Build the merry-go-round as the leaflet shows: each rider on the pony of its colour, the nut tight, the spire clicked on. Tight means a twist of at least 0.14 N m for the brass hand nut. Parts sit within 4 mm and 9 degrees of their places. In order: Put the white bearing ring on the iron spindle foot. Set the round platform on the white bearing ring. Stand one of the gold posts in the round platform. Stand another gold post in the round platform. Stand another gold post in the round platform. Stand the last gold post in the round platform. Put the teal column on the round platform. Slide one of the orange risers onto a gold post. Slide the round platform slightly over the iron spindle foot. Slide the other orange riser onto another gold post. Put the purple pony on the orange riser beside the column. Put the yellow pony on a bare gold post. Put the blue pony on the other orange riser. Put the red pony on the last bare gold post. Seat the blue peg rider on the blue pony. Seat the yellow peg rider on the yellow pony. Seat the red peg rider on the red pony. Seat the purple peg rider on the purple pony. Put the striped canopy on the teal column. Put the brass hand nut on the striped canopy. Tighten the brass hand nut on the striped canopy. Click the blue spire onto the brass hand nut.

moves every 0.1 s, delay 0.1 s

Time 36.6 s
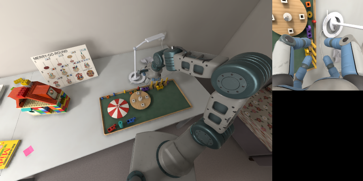C555 R526643379489594532547477585051t500465657i535500658m500535657r465500657e566552301 E508555

R521530527483500494500
R521531526484499494500
R520533525485499494500
R515532520488500496500
R508529512493501497500
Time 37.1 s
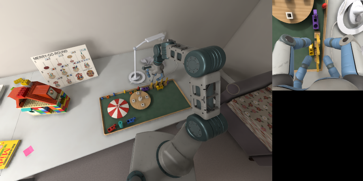C555 R537660391498600502545499589051t500465657i535500658m500535657r465500657e559565327 E508555

R504520504
R501509501500500500500
hold
R500500500
hold
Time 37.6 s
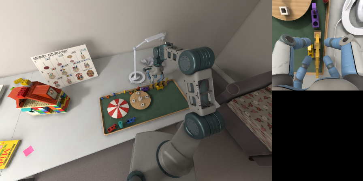C555 R538665392499600500545501589051t500465657i535500658m500535657r465500657e558568331 E508555

R500503500t500511500i489500500m500489500r511500500
R500508500t500501500i498500500m500499500r501500500
R500512499t500503500i496500500m500497500r504500500e501507501
R500513499501500499500t500505500i494500500m500495500r505500500
R501510500t500505500i494500500m500495500r505500500
